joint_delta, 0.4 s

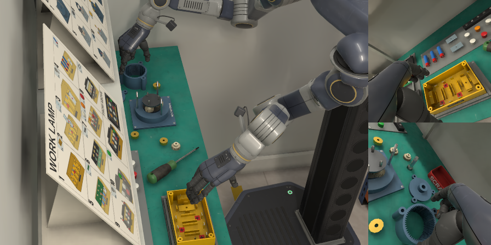R joints 77 44 -65 85 60 -72 -33, 494 -380 855, 0 0 -100, 91 41 0, 63, tips 15 -7 124, 15 100 125, 6 44 74, -9 40 66, -22 40 59. L joints -49 39 76 125 -18 -100 -44, 426 247 939, 0 0 -100, -100 0 0, 96, tips 15 12 123, 21 -106 124, 4 -106 125, -13 -107 122, -28 -104 102. Torso joints 581. Base. Camera 794 1168 2146, -21 -68 -70, -96 27 3

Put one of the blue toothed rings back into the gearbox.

R505471489477485527470501t500500500i500500500m500500500r500500499l500500500 B500500500
